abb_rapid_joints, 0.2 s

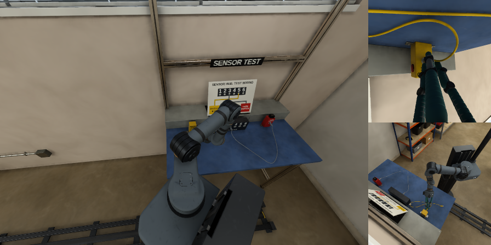R joints 51 52 74 119 88 65 -76, 319 -465 70, 75 -27 -60, -14 83 -54, 24. Torso joints 918. Base. Camera -11 106 892, 42 -54 -73, -79 -61 0
MoveAbsJ [51.4,51.7,73.6,118.8,87.8,64.8,-75.7], vmax, fine, tool0;
g_MoveTo 23.9;
Set_torso [918.1];
Set_base [0.0,0.0,0.0];

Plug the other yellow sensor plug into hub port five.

MoveAbsJ [52.2,51.1,72.6,118.9,86.4,64.1,-74.9], vmax, fine, tool0;
